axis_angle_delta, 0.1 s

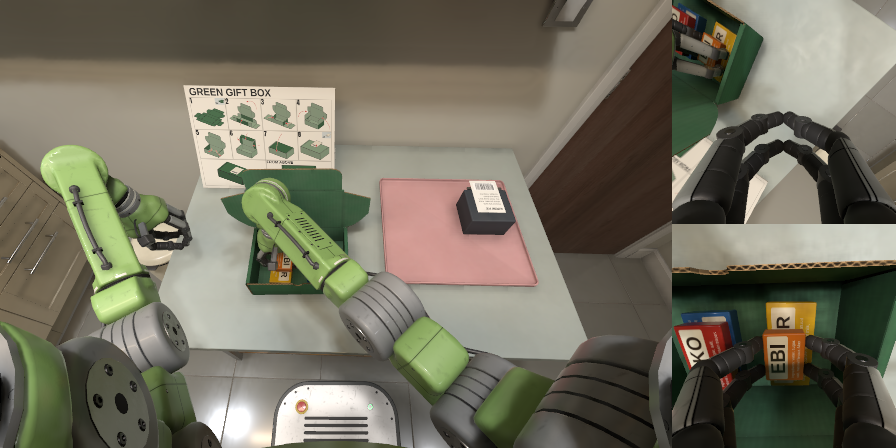R 462 138 41, 0 0 -100, -1 100 0, 43, tips 18 -29 146, 18 30 146, -18 30 146, -18 -30 146. L 456 364 159, 8 -22 -97, -49 84 -23, 0, tips 19 6 146, 18 -7 146, -18 -7 146, -18 6 146. Base. Head 0 57. Camera 103 2 774, 54 0 -84, 0 -100 0

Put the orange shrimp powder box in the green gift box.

right position: 0.0 0.0 0.0; gripper: 5.2; thumb: 0.0 -0.6 0.0; index: 0.0 0.5 0.0; middle: 0.0 0.5 0.0; ring: 0.0 -0.5 0.0
left position: 0.0 0.0 0.0; thumb: 0.0 -0.2 -0.1; index: 0.0 0.4 -0.1; middle: 0.0 0.3 -0.2; ring: 0.0 -0.3 -0.2
base: 0.0 0.0 0.0
